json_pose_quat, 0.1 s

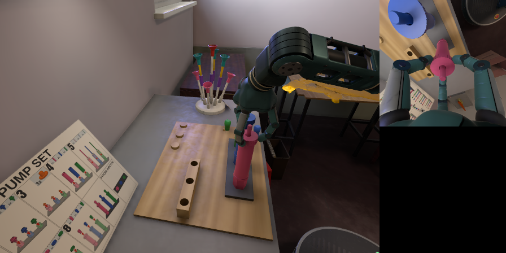R 540 239 219, 0 0 -100, -78 63 0, 47, tips 0 -32 152, 27 16 152, -27 16 153. Base. Camera 437 687 549, 45 -69 -56, -85 -53 -2
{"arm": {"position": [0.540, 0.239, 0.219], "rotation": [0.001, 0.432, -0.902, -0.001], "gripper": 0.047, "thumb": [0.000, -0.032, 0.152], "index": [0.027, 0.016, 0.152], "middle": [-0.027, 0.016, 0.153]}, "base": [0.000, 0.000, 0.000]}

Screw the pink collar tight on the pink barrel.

{"arm": {"position": [0.541, 0.239, 0.219], "rotation": [0.001, 0.201, -0.980, -0.001], "gripper": 0.031, "thumb": [0.000, -0.023, 0.150], "index": [0.016, 0.009, 0.149], "middle": [-0.016, 0.009, 0.148]}}
